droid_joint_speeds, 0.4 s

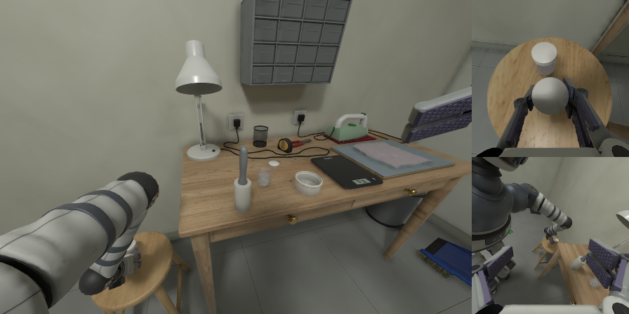R joints 151 58 79 107 -10 -68 95, 314 -69 1073, -28 86 -42, 82 44 36, 120. L joints 102 26 -24 100 -9 56 -136, 265 551 498, 40 45 -80, 75 -66 0, 44. Torso joints 366. Camera 153 42 1147, 78 40 -49, 46 -89 0

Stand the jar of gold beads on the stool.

[0.00, -0.01, 0.00, 0.00, 0.00, 0.00, 0.00, 0.00, -0.17, -0.02, 0.07, -0.18, 0.08, -0.04, 0.00, 0.66, 0.000]
